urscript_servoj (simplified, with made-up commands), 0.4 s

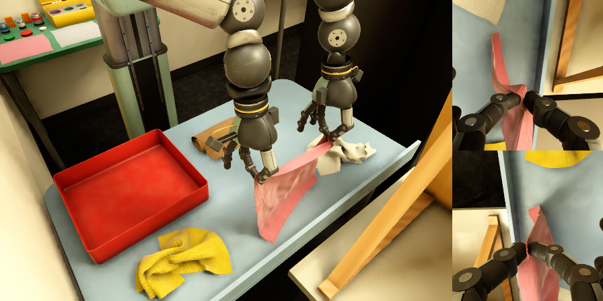R joints 103 9 -121 67 -62 12 -28, 688 -83 233, 21 0 -98, -98 0 -21, 0, tips 0 -9 144, 23 77 145, 0 8 146, -23 78 145. L joints 102 17 -120 70 -61 9 -34, 692 144 223, 21 0 -98, 98 1 21, 0, tips 0 4 145, 23 -77 145, 0 -11 149, -23 -78 145. Torso joints 824. Base. Camera 984 -375 714, -58 41 -70, 60 80 -2
right: servoj([1.7974, 0.1540, -2.1104, 1.1767, -1.0763, 0.2086, -0.4971])
right: rq_move(255)
right: set_thumb([0.000, -0.009, 0.144])
right: set_index([0.023, 0.077, 0.145])
right: set_middle([0.000, 0.008, 0.146])
right: set_ring([-0.023, 0.078, 0.145])
left: servoj([1.7743, 0.2962, -2.0881, 1.2278, -1.0724, 0.1548, -0.5900])
left: rq_move(255)
left: set_thumb([0.000, 0.004, 0.145])
left: set_index([0.023, -0.077, 0.145])
left: set_middle([0.000, -0.011, 0.149])
left: set_ring([-0.023, -0.078, 0.145])
set_torso([0.824])
set_base([0.000, 0.000, 0.0000])

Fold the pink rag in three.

right: servoj([1.8324, 0.1409, -2.1109, 1.1182, -1.0646, 0.2021, -0.5317])
right: rq_move(254)
right: set_thumb([0.000, 0.000, 0.140])
right: set_index([0.023, 0.078, 0.144])
right: set_middle([0.000, -0.005, 0.140])
left: servoj([1.7924, 0.2588, -2.0901, 1.1369, -1.0527, 0.1501, -0.6286])
left: set_thumb([0.000, -0.006, 0.140])
left: set_middle([0.000, 0.010, 0.139])
set_base([0.000, 0.000, -0.0002])
